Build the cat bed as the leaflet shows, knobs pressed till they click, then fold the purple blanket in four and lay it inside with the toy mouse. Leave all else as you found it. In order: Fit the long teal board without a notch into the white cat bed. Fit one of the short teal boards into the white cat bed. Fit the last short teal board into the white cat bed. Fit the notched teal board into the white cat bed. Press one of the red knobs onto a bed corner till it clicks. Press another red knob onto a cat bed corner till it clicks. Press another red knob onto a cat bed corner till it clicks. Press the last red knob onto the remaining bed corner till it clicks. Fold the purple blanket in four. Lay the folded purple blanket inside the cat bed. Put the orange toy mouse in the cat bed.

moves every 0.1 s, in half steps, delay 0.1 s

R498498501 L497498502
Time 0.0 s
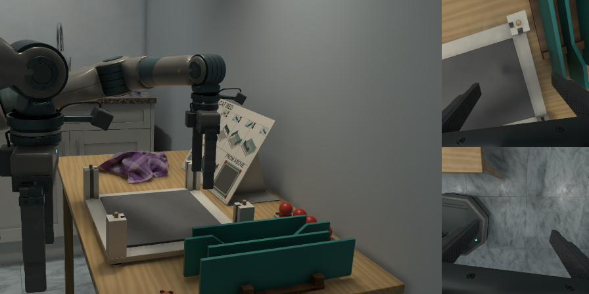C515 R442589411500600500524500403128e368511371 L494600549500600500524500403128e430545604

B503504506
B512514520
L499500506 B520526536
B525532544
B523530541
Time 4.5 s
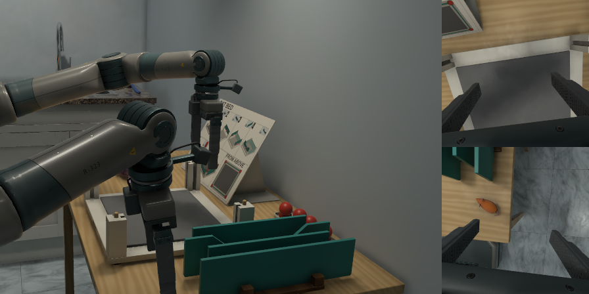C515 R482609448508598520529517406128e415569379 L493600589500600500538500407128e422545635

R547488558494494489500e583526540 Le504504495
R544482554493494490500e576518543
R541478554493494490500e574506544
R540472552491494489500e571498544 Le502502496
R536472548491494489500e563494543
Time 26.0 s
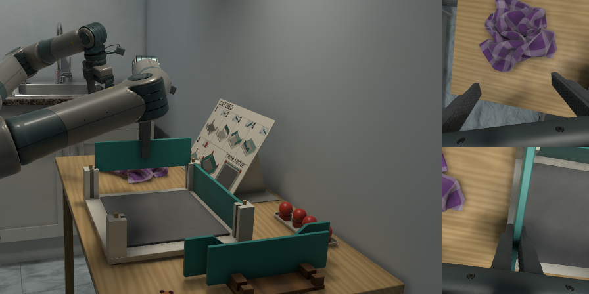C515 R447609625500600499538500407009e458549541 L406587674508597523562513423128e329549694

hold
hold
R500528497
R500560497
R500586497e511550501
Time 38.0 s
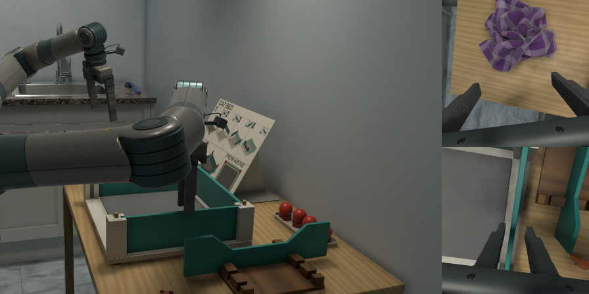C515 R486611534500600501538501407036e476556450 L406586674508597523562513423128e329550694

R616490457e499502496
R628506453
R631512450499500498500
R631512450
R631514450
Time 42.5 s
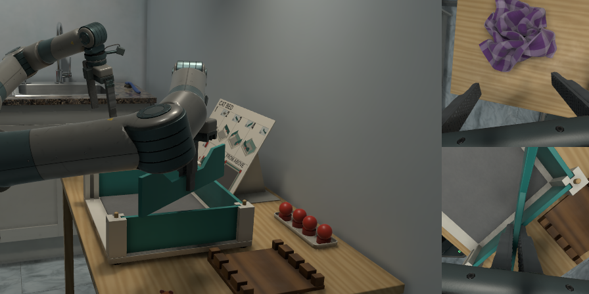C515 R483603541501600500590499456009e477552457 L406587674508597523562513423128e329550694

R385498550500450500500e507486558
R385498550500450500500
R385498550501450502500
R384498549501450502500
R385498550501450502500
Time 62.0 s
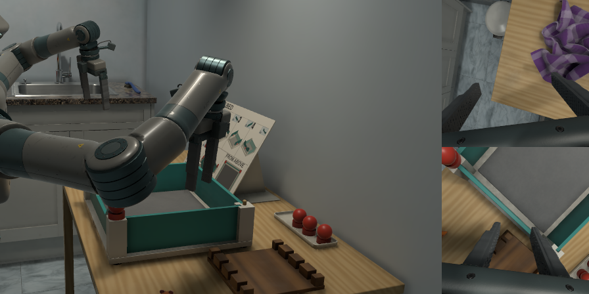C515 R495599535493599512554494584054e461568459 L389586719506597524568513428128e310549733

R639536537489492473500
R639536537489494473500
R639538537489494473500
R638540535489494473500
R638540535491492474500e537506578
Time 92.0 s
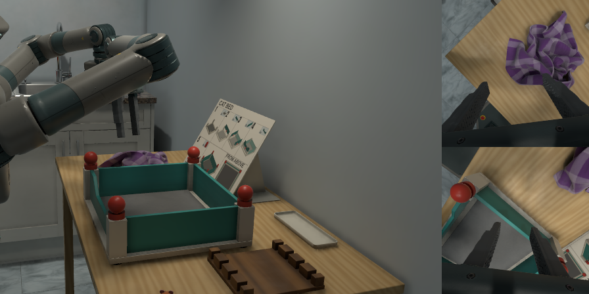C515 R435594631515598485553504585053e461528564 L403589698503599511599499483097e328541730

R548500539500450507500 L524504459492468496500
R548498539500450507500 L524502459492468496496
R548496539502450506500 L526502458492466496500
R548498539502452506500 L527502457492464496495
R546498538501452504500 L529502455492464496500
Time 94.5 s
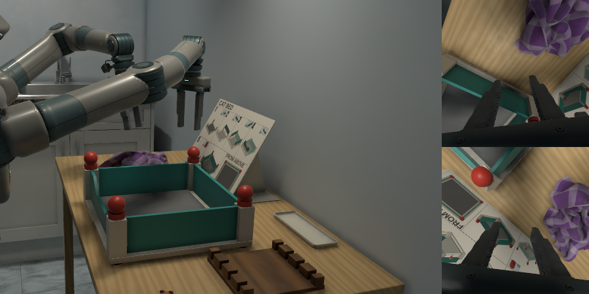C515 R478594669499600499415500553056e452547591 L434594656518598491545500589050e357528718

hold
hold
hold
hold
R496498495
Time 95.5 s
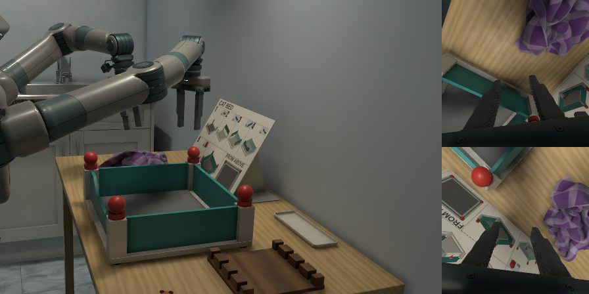C515 R478594669500600500415500553056e452547590 L434594656519598491545500589050e357528718

R498480497e496482505 L499482496e504486499
R499466496e498468504 L499466496e504472499
R498452494e496456505 L499452498e503458500
R499438496e493446508 L499438498e502448499
R498430497e490440510 L499428498e502442499
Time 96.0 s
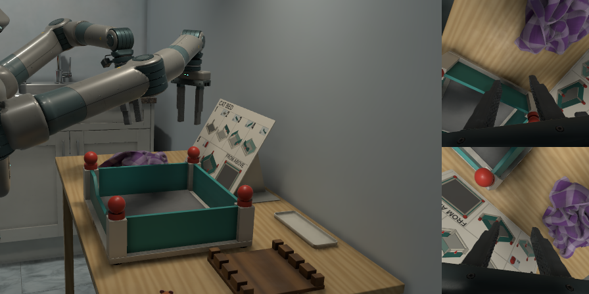C515 R478588669500600500415500553056e452542590 L434588656519598491545500589050e357524718

R498428497e490440510 L498428497e503440498
R498434497e493442508 L499434496e504442499
R499438496e495444506 L499438496e504442499
R499438496e495444506 L500438497e504442499
R499438496e495444506 L499438498e503444500
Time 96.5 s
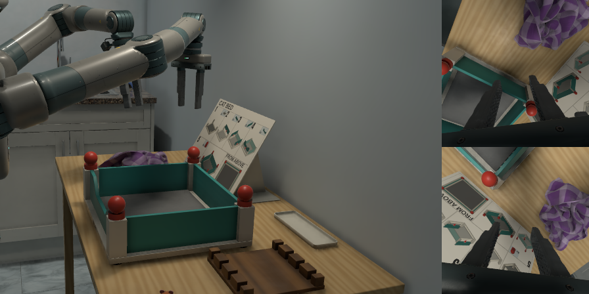C515 R478575669500600500415500553056e451529591 L434575656519598491545500589050e357512718

R496440495e495444506 L499438498e503444500
R496442495e495446506 L498442497e503446500
R498444497e496448505 L498444497e504448499
R499440496e495446506 L499442496e504446499
R499442496e495448506 L499442496e506448501
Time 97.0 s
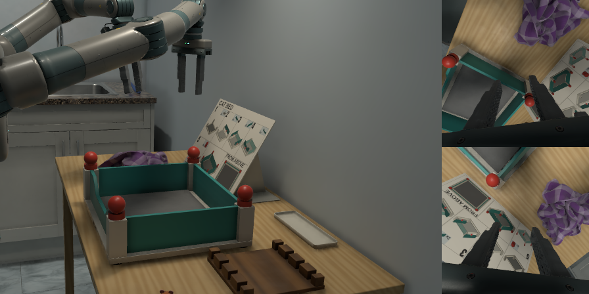C515 R478563669500600500415500553056e451518591 L434563656519598491545500589050e357500717

R499442496e495448506 L499442496e504448499
R498446497e496450505 L498446497e503448500
R498452497e501452504 L499452498e504450502
R496466495e501464504 L499464498e504462502
R498480494
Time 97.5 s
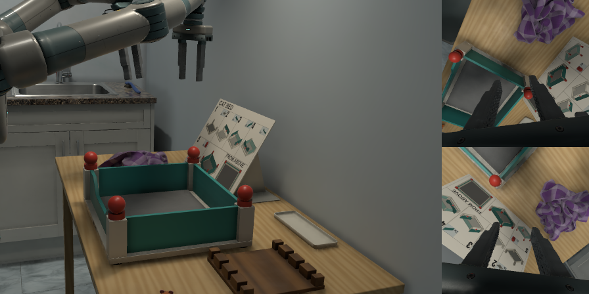C515 R478553669500600500415500553056e451506590 L434553656519598491545500589050e357489718

hold
hold
hold
hold
hold
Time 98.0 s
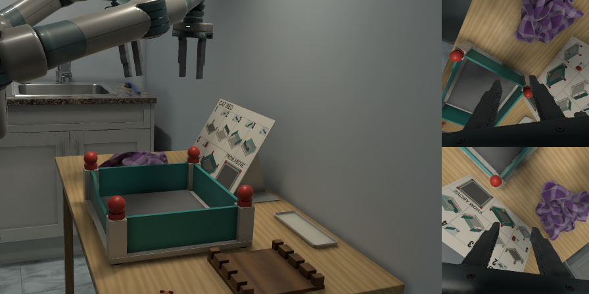C515 R478552669500600500415500553056e452504590 L434551656519598491545500589050e357486718

hold
B500501500
B500506499
B500515498
R496498501 B500526496
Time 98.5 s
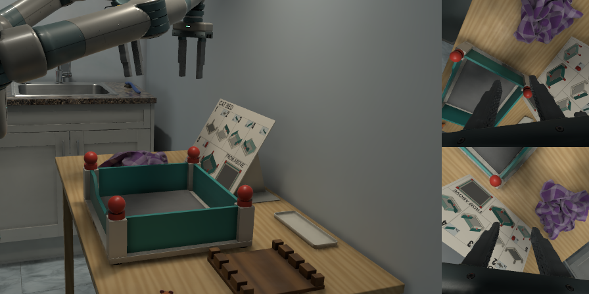C515 R478551669500600500415500553056e452504591 L434551657519598491545500589050e357486719

B500536494
B501545493
B501552493
B501556492
B501559491
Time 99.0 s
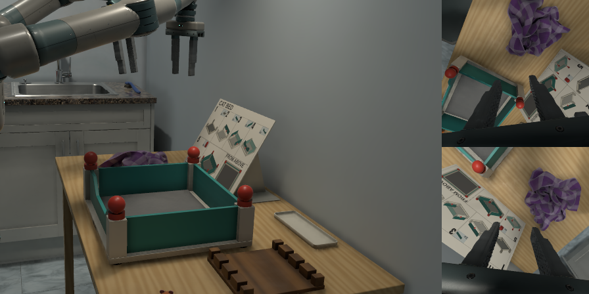C515 R470551688500600500416500555056e443504607 L425551676518598490547500588050e351486737

B501561491
B501562491
B501560491
B501557491
B500552492
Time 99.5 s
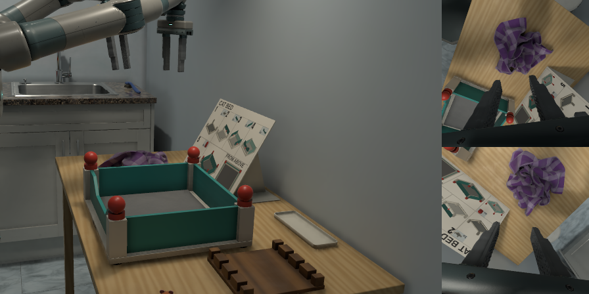C515 R459551713500600499418500558056e430504633 L414551703518598489550500587050e342486766

B500545493
B500536495
B501527496
B500518497
hold
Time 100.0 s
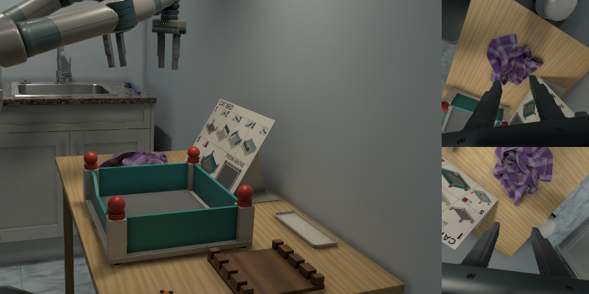C515 R453551729500600499420500560056e421504651 L408551720518598489552500585050e338486786

hold
hold
hold
hold
hold
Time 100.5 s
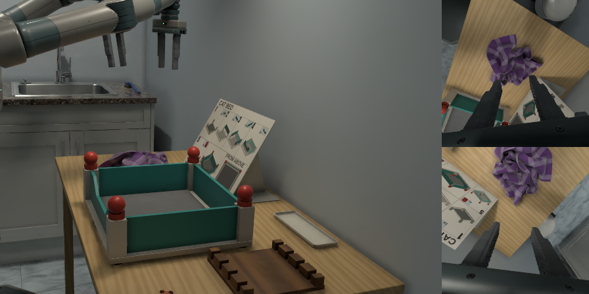C515 R453551728500600500420500560056e421504652 L408551719518598489552500585050e337486788

hold
hold
hold
hold
hold
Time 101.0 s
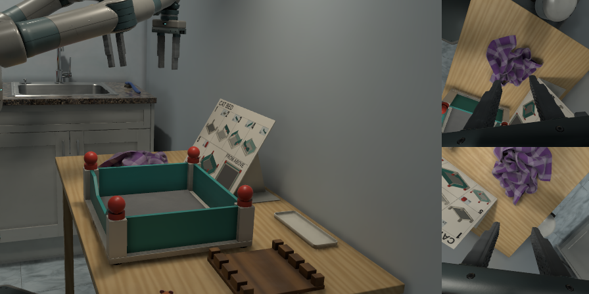C515 R453551729500600500420500560056e420504653 L408551720518598489552500585050e337486788

hold
R498544497 L499546498
R499592496 L499592496
R501632494 L499632496e528564517
R501646494 L500646497e529568515
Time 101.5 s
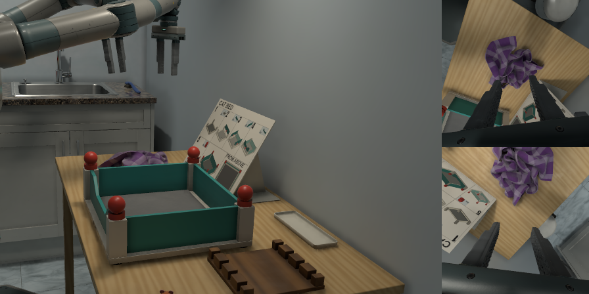C515 R453560729500600500420500560056e422507652 L408559720518598489552500585050e338489789

R498648497 L498650497e531572514
R495646496 L496650498e531576511
R495646496e514584492 L495648496e534582509
R498648497e509586496 L496650498e533586507
R499650496e504586499 L498650497e535588503
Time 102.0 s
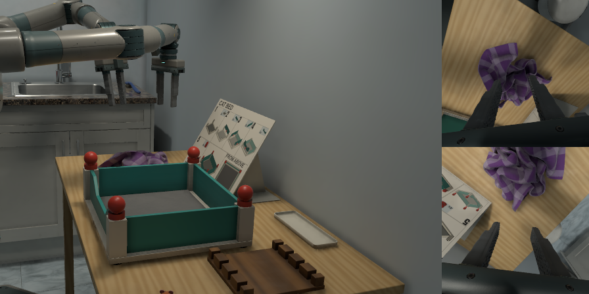C515 R453590729500600499420500560056e428524648 L408590720518598489552500585050e344502791

R499650496e498590504 L498650497e532590503
R498648497e493590508 L498650497e533594500
R498640497502500499500e489586511 L496642498e529592495
R496600498 L496602498
R498556497 L498556497
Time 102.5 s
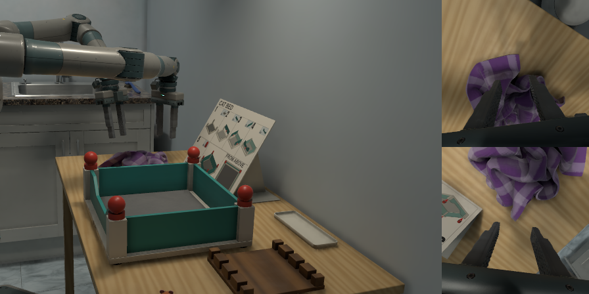C515 R453619729500600500420500560056e428541648 L408620720517598489552500585050e350520792

hold
L498504497
hold
hold
hold
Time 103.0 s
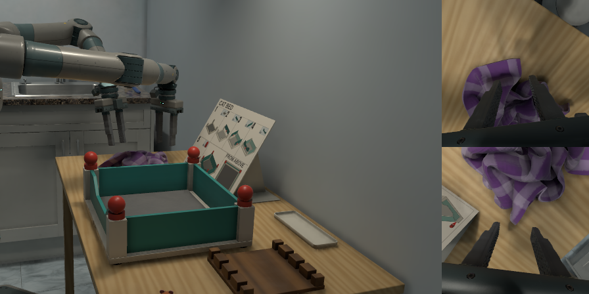C515 R453624729500600500420500560056e428545648 L408624720518598489552500585050e352525791

hold
R499496498
hold
hold
R499496498
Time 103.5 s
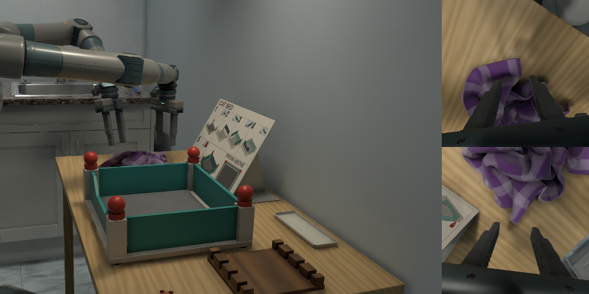C515 R453624729500600500420500560056e428545648 L408624720518598489552500585050e352525792

hold
hold
hold
R497544500 L497544500
R496586501500502500500 L497586502500502500500
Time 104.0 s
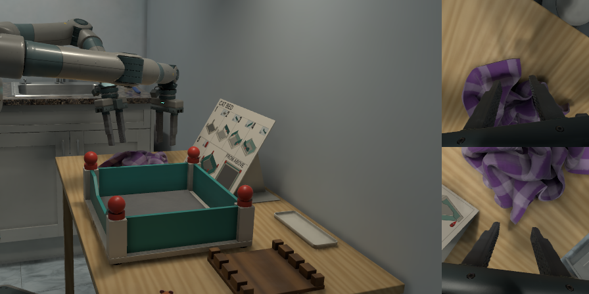C515 R453624729500600500420500560056e428545648 L408625720518598489552500585050e352525792

R496604501 L495604504
R497590500e476546521 L498590501e513558490
R498560497e481536517 L497560500
R499536496502500499485 L498536497502500499487
L498516497
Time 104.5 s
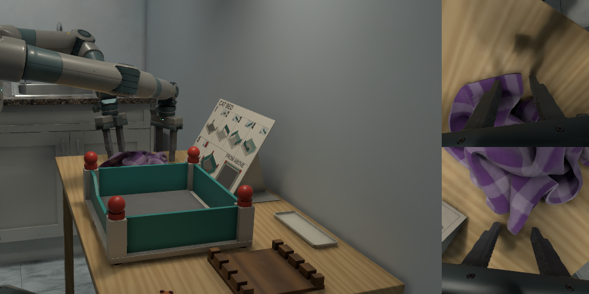C515 R453641730500600500420500561056e424554651 L408641721517598489553500585050e353536791

R499508496502500499469 L498508497502500499472
R499502498500498500500
R499500498500498500490 L501508502500498500490
R499498498500498500484 L501508502500498500490
R499498498500500500493 L500508503501498502494
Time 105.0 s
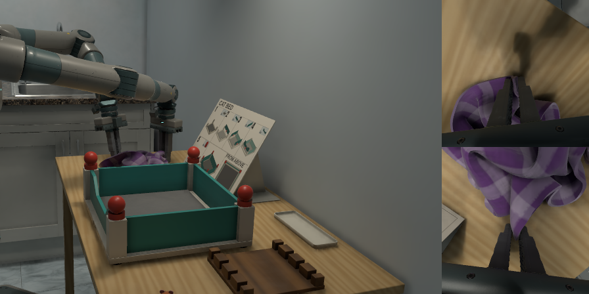C515 R453643730500600500420500560006e423556652 L407642720518598488553501585011e354536790

L498508501503498500494
R500498497500500500495 L498508501503498500495
R500498497500498500500
R499496496 L498506501
R499488496500502500500 L498498501502500499500
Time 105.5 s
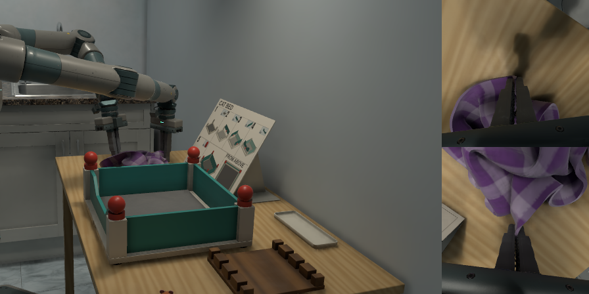C515 R453643730500600500420500560003e423556652 L408642721517598489552501586005e354536790

R498476494502508499500 L498486501502502499490
R497446487500522497500 L495454504504506499500
R495418481499534496500 L494420505506510498500
R493396475501544494500 L492394503508514497500
R493388470501548494500e530434464 L488386504509514498500e482420506
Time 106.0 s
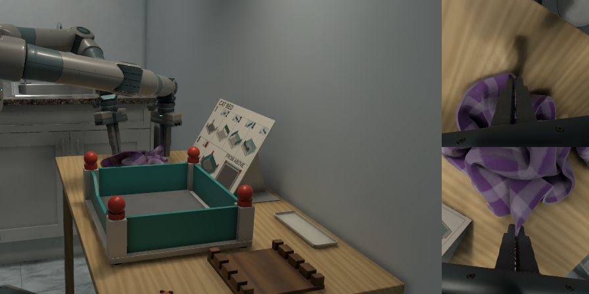C515 R453634728502600500427501569003e426552648 L407635722518598490555499584004e353533791

R493388465501550494500e530430460 L488386507507516500500e479416506
R494388462499552496500e526430465 L487386510507516500500e476420505
R492392453497552492500e521432461 L484390512507516500500e472424503
R490394447497552490500e521432459 L483394513509514498500e468428507
R488396439496550488500 L479396516509514498500e463434508
